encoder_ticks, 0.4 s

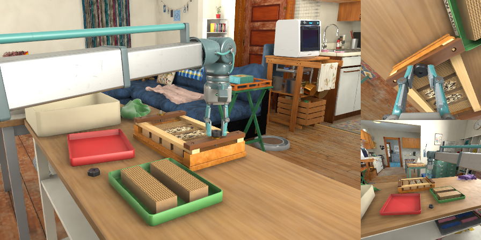R joints -11 93 207 207 0 -93 131, 905 171 902, 0 0 -100, -87 49 0, 31. Torso joints 591. Camera 332 -503 1179, 53 80 -27, 83 -55 0
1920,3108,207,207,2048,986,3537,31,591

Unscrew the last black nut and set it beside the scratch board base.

1919,3108,207,207,2046,986,2873,25,591
